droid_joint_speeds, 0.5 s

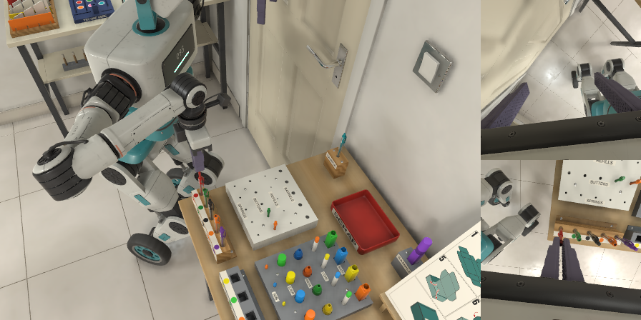R joints 138 67 -112 131 -61 96 21, 303 -263 153, 0 0 -100, 66 -75 0, 6. L joints -8 125 43 109 -45 103 -139, 316 307 285, 0 0 -100, 0 -100 0, 128. Torso joints 270. Base. Camera 618 -839 988, -20 59 -78, 95 33 0

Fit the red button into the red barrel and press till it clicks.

[-0.03, 0.03, -0.02, 0.04, -0.05, -0.03, 0.01, 1.00, 0.00, 0.00, 0.00, 0.00, 0.00, 0.00, 0.00, 0.00, 0.000, 0.000, 0.000, 0.000]
